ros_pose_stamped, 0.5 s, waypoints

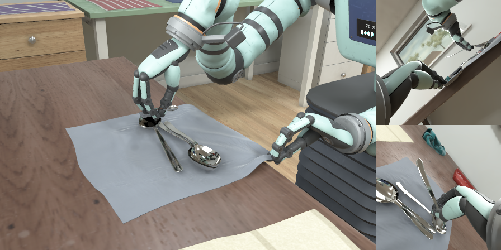R 609 -44 49, 0 0 -100, 100 -5 0, 0, tips 13 35 103, 17 45 105, 3 46 105. L 481 102 8, 85 -5 -52, -53 0 -85, 0, tips 7 -42 103, 20 -41 105, 3 -54 104. Base. Camera 820 452 290, -42 -79 -44, -88 47 1
right_pose: {position: {x: 0.6092, y: -0.0436, z: 0.0488}, orientation: {x: 0.726, y: 0.688, z: -0.001, w: 0.001}}
right_gripper: {position: 0.0000}
right_thumb: {thumb_x: 0.0126, thumb_y: 0.0354, thumb_z: 0.1028}
right_index: {index_x: 0.0174, index_y: 0.0454, index_z: 0.1046}
right_middle: {middle_x: 0.0031, middle_y: 0.0456, middle_z: 0.1046}
left_pose: {position: {x: 0.4811, y: 0.1023, z: 0.0077}, orientation: {x: -0.610, y: 0.625, z: -0.360, w: 0.329}}
left_gripper: {position: 0.0000}
left_thumb: {thumb_x: 0.0073, thumb_y: -0.0419, thumb_z: 0.1034}
left_index: {index_x: 0.0203, index_y: -0.0406, index_z: 0.1051}
left_middle: {middle_x: 0.0034, middle_y: -0.0539, middle_z: 0.1044}
base: {forward: 0.0000, left: 0.0000, turn_left: 0.000}

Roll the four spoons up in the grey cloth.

right_pose: {position: {x: 0.5998, y: -0.0429, z: 0.0504}, orientation: {x: 0.719, y: 0.696, z: -0.001, w: 0.001}}
right_thumb: {thumb_x: 0.0128, thumb_y: 0.0363, thumb_z: 0.1025}
right_index: {index_x: 0.0173, index_y: 0.0454, index_z: 0.1049}
right_middle: {middle_x: 0.0031, middle_y: 0.0453, middle_z: 0.1044}
left_pose: {position: {x: 0.4811, y: 0.1023, z: 0.0075}, orientation: {x: -0.610, y: 0.625, z: -0.359, w: 0.330}}
left_thumb: {thumb_x: 0.0146, thumb_y: -0.0548, thumb_z: 0.0992}
left_index: {index_x: 0.0163, index_y: -0.0295, index_z: 0.1004}
left_middle: {middle_x: 0.0036, middle_y: -0.0518, middle_z: 0.1042}
